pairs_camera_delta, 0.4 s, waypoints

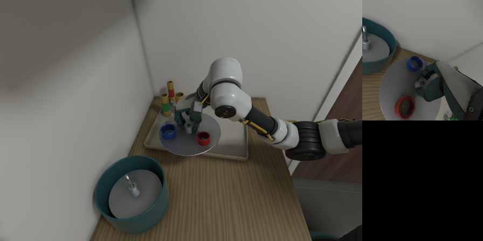R 26 21 589, 10 74 66, -83 -31 47, 21, tips 15 29 124, 24 65 125, 5 65 125, -10 43 56, -22 42 51. Base. Camera 1325, -9 -74 -67

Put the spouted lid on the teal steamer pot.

position x=-76 y=+26 z=-65 rotation rx=-1.8 ry=-13.8 rz=-12.0 grip=-15 thumb thumb_x=+2 thumb_y=+30 thumb_z=-12 index index_x=-2 index_y=-15 index_z=-5 middle middle_x=+1 middle_y=-15 middle_z=-6 ring ring_x=+0 ring_y=+0 ring_z=+0 little little_x=+0 little_y=+0 little_z=+0 | base forward=+0 left=+0 turn_left=+0.0
